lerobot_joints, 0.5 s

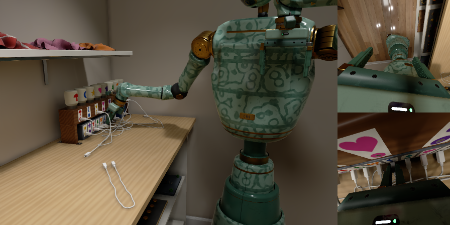R joints -20 32 57 84 50 -80 44, 164 -759 39, 17 -47 -87, -94 -34 0, 11. L joints 117 42 -87 133 -102 112 -125, 294 144 358, 0 0 -100, 0 -100 0, 110. Torso joints 407. Base. Camera 1132 300 412, -81 -55 -22, -56 83 0
{"right_j1.pos": -20.0, "right_j2.pos": 32.4, "right_j3.pos": 57.1, "right_j4.pos": 83.5, "right_j5.pos": 49.9, "right_j6.pos": -80.1, "right_j7.pos": 44.2, "right_grip.pos": 10, "left_j1.pos": 117.0, "left_j2.pos": 42.1, "left_j3.pos": -87.0, "left_j4.pos": 132.9, "left_j5.pos": -101.5, "left_j6.pos": 111.9, "left_j7.pos": -124.7, "left_grip.pos": 100, "t1.pos": 406.6, "forward.pos": 0.0, "left.pos": 0.0, "turn_left.pos": 0.0}

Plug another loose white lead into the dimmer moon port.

{"right_j1.pos": -20.3, "right_j2.pos": 31.7, "right_j3.pos": 57.2, "right_j4.pos": 84.5, "right_j5.pos": 48.9, "right_j6.pos": -78.9, "right_j7.pos": 44.0, "right_grip.pos": 0, "left_j1.pos": 117.0, "left_j2.pos": 42.2, "left_j3.pos": -87.0, "left_j4.pos": 133.0, "left_j5.pos": -101.5, "left_j6.pos": 111.9, "left_j7.pos": -124.8, "left_grip.pos": 100, "t1.pos": 406.6, "forward.pos": 0.1, "left.pos": -0.4, "turn_left.pos": 0.0}
